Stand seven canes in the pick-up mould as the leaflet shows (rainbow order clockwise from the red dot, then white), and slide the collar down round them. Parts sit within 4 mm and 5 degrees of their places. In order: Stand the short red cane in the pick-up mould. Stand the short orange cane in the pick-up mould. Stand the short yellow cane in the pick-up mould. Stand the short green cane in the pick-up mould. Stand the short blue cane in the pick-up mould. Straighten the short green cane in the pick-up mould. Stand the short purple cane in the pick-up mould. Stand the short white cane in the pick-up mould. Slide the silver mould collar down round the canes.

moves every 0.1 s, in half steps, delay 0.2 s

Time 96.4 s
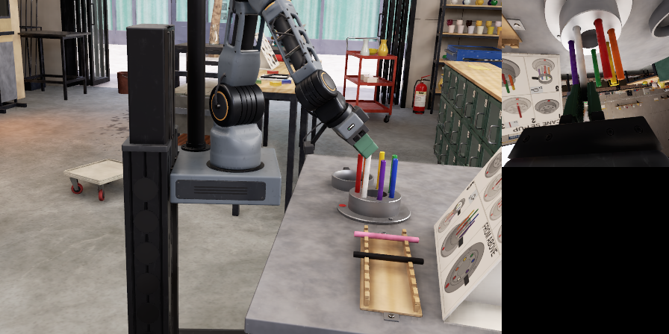C517 R570586567570571512483500598010e497493609

R500510500
R498510499
R498510499
R500510500
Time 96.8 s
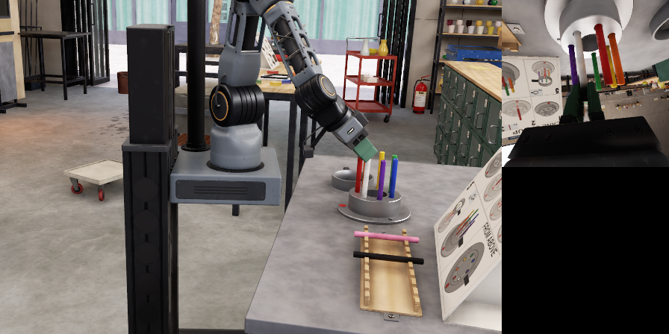C517 R570588567570571512483500598010e499493608

R500510500
R500510500
R500510500
R500510500
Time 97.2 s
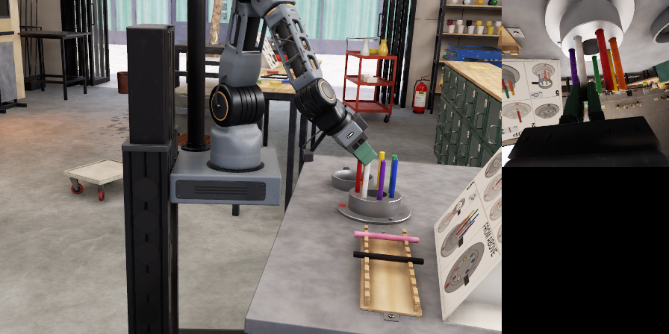C517 R570590567570570512482500598010e500494606

R500510500
R500510500
R500506500
R499504502
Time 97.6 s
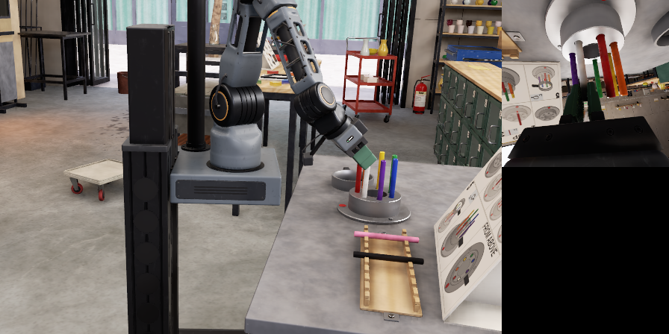C517 R570593567570570512483500598010e501494605

hold
hold
R500500500500500500500
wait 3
R500500500500500500510
hold
hold
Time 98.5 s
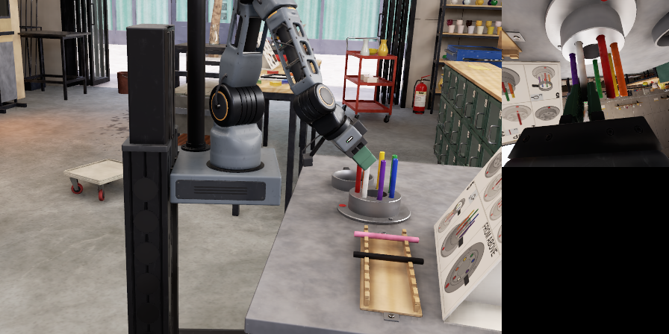C517 R570593567570570512483500598010e501494605

hold
R500496500
R500478500501500503500
R500458504498498503500
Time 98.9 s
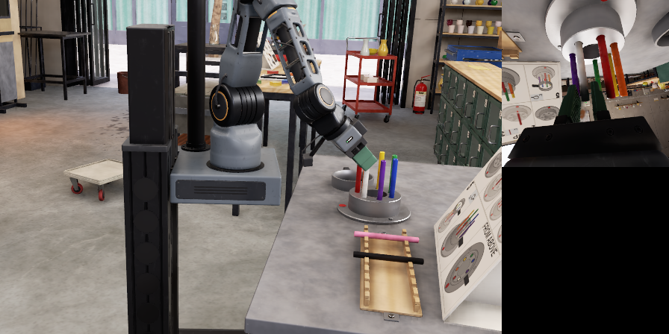C517 R570593567570570512483500598020e501494605

R500444519494490506500
R501444536490484508500
R501464548484478511500
R502486555482474515513
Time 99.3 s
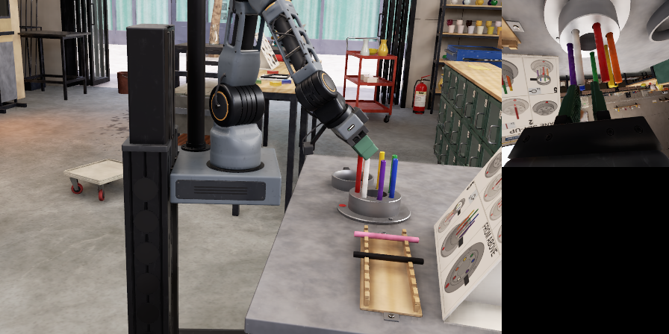C517 R570585569568572513479502598020e496493611

R501498557481474516500
R501504557482474515500
R501510557482474515500
R502514555482472515500
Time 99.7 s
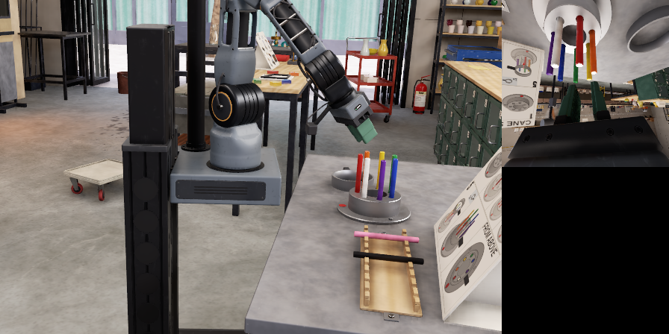C517 R570580580557581514462511592020e489492619

R500516554482472515500
R500518554482474515500
R500518554481474516500
R500520554481472516500
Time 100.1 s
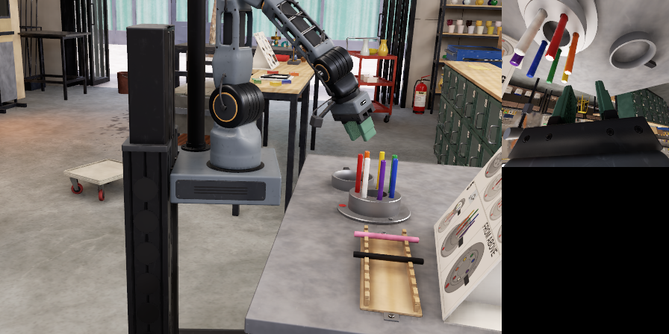C517 R570583593545589512443518580033e487492621

R501522552482472515500
R499522551482474515500
R499522551482474515500
R499524551482474515500
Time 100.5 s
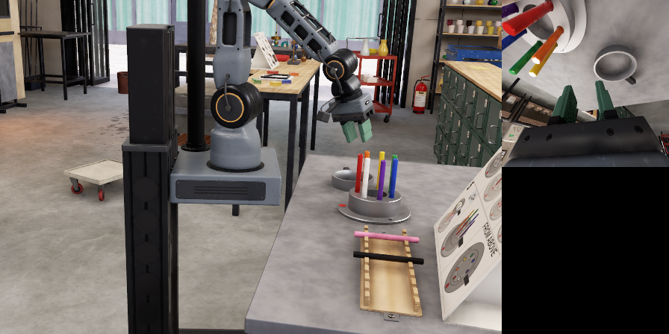C517 R570588604532595506425521563033e488492620

R500526549483474516500
R500526549483474516500
R500526549481474516500
R500526549481472516500
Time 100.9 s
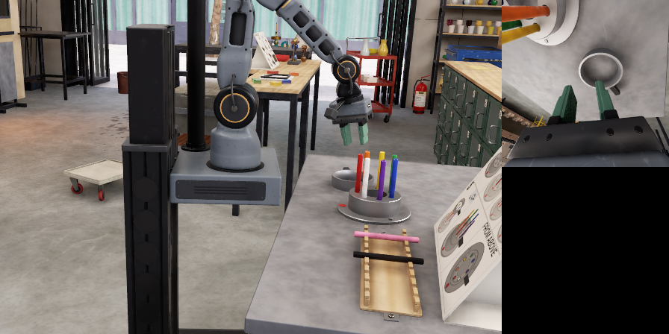C517 R570593615520598497412519544033e494492619

R499528548482472515500
R500528547482474515500
R500528547483474516500
R501530548483474516500
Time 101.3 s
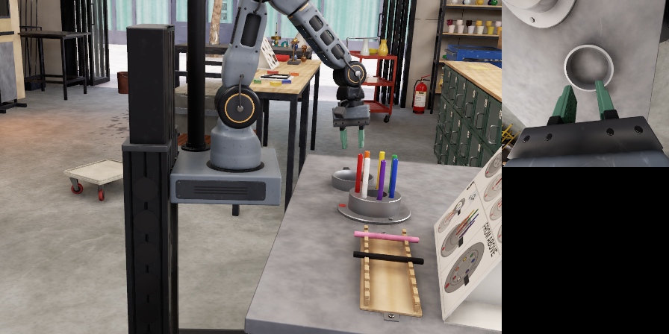C517 R570599626510598485403513523033e503493622

R501532548483476513500
R501534548485480512500
R500536542490488508500
R501532533
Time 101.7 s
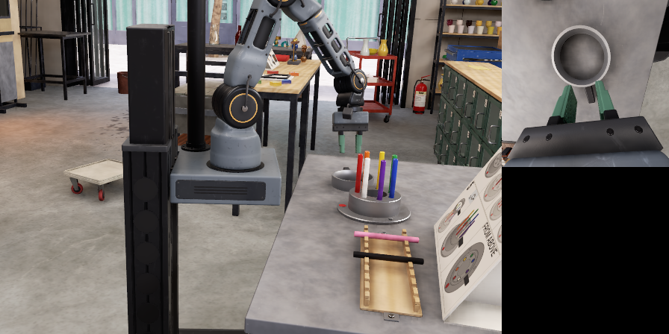C517 R570605636503596473400504502033e514496629

R501518517500498500500
hold
hold
hold
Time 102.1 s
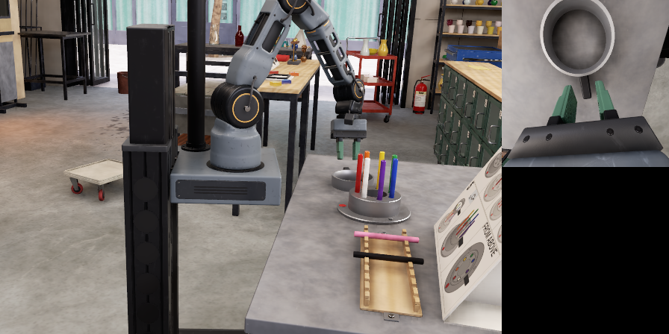C517 R570612644501595468400500497033e521500635

R500514500
R500530500502502501500
R502538501
R502536501500502500500
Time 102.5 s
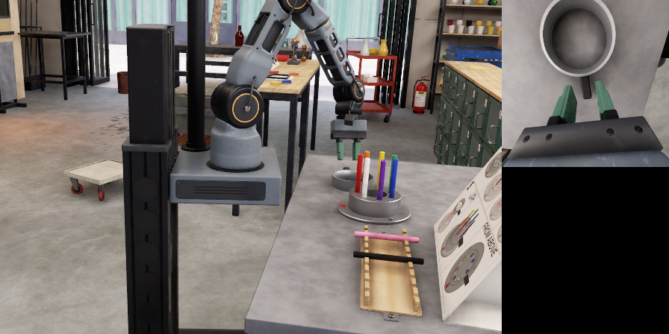C517 R570613643502595469400500496033e522500635

R500532500
R500524500
hold
hold
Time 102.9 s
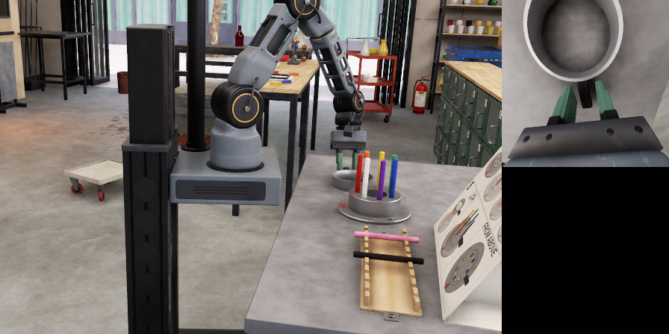C517 R571621644501595469400500498033e527504638

R500500500
R500500500500500500466
hold
hold
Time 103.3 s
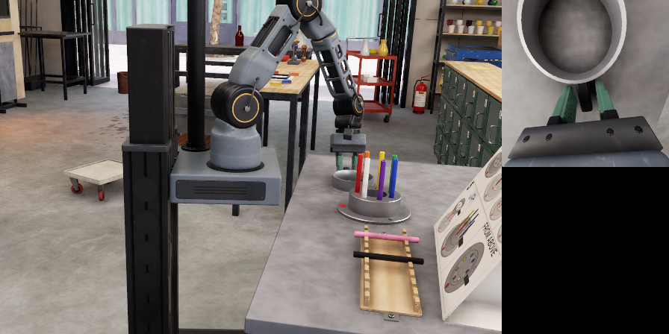C517 R571622644501595469400500498033e528505638

hold
hold
hold
R497492501
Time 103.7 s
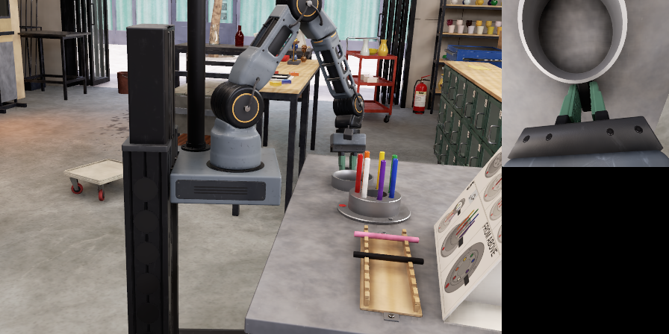C517 R571622644501595469400500498017e528505638

R493476500
R489458495500504500500
R486442489500512500500
R483440482498520499500
